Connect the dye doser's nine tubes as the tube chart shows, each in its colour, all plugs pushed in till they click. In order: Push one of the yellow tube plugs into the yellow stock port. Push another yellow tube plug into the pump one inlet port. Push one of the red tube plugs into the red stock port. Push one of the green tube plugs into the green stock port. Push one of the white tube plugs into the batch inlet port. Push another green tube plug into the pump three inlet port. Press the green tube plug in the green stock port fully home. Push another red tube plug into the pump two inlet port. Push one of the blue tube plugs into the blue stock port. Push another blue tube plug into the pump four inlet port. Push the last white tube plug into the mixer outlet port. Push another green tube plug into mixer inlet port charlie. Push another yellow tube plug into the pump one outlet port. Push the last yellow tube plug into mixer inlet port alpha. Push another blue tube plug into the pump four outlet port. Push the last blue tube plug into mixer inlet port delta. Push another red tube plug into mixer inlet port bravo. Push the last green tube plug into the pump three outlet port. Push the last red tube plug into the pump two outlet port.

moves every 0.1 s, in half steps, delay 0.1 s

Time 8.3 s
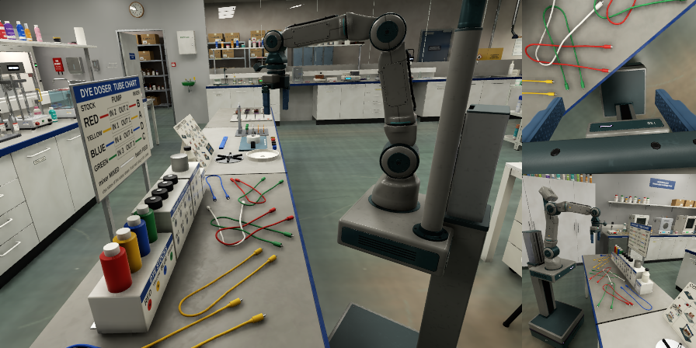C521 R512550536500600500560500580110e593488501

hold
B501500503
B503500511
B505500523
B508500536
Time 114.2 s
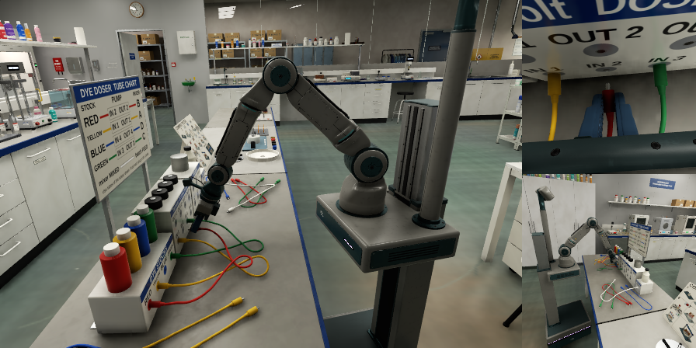C521 R437641487454589500500500600013e512515486

R480502500500500514500
R478502500501500512500
R478500500
R480500500
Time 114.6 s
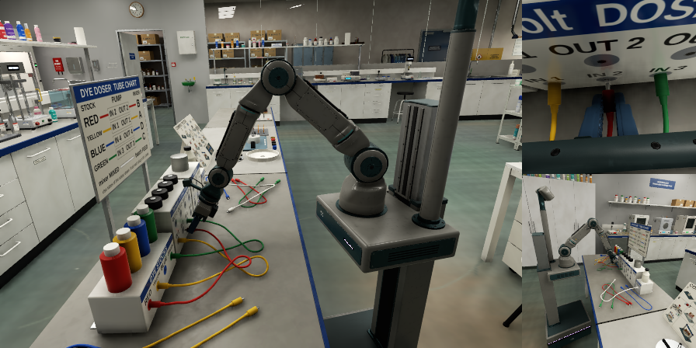C521 R434642487448586500500500600013e511516487

R480500500
R476500501
R472500501
R472500501
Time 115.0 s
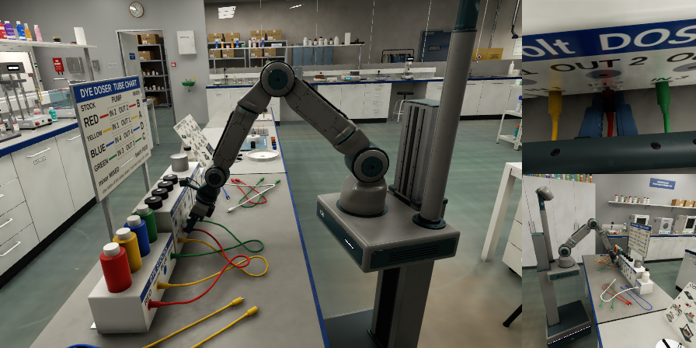C521 R431642487450586500500500600013e510517487

R482500500
R492500501
R502500500
R504500500
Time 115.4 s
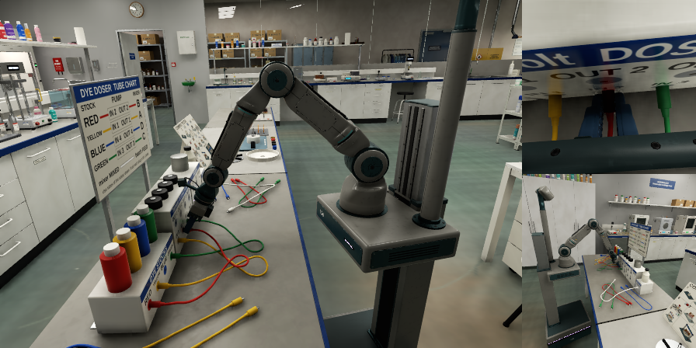C521 R431642487449586500500500600013e509518486

hold
hold
R502500500500500500515
hold
hold
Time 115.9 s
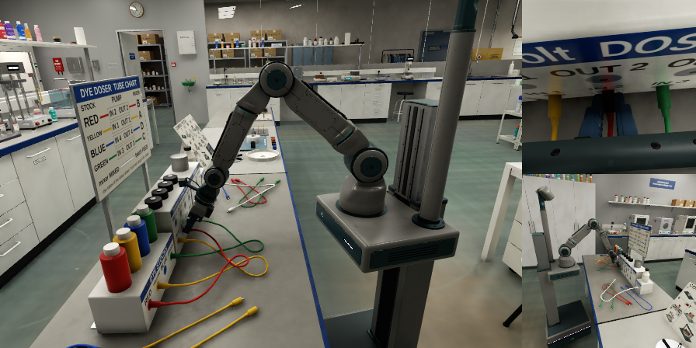C521 R431642487448586500500500600018e510517487

hold
R502488500
R506468501
R511460505500496498500
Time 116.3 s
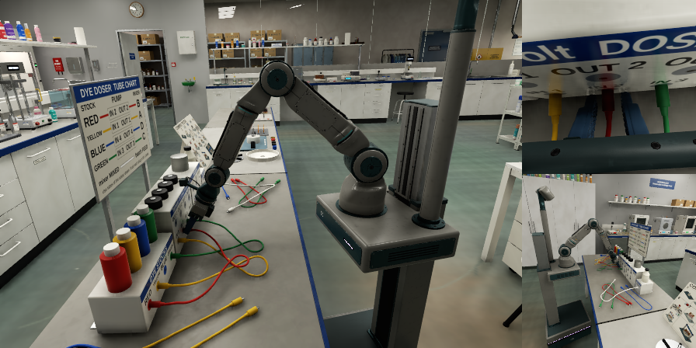C521 R431640487448586500500500600028e510517487

R517468514500490496500
R524482535501478488500
R531490560502464482500
R537492581504452478500e526502628
